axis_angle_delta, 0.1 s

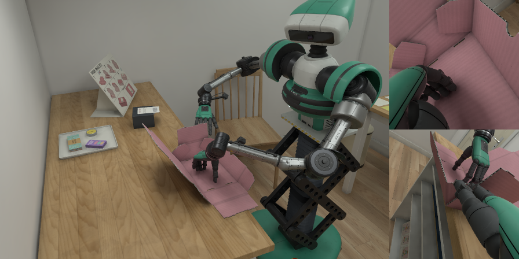R 404 -226 889, 10 25 -96, 39 88 27, 28, tips 55 104 74, 27 144 96, 3 151 104, -18 145 97, -40 124 84. L 512 36 867, 1 0 -100, -11 99 0, 76, tips 17 -1 125, 21 -92 126, 4 -91 125, -13 -93 122, -28 -94 107. Base. Camera 907 963 1605, -30 -83 -47, -93 36 -2

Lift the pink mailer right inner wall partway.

right position: 0.1 2.0 0.4; rotation: -0.93 0.35 0.07 0.9; gripper: 3.0; thumb: 0.1 0.0 0.0; middle: 0.1 0.3 -0.4; ring: 0.1 -0.1 0.0; little: 0.0 0.1 -0.1
left position: 0.0 0.2 -1.4; rotation: 0.46 0.83 -0.31 0.5; gripper: 6.1; thumb: -0.2 -0.8 0.0; index: 0.0 0.3 0.0; middle: 0.0 0.1 0.1; ring: 0.0 0.0 0.0; little: 0.0 0.0 0.0
base: 0.0 0.0 0.0
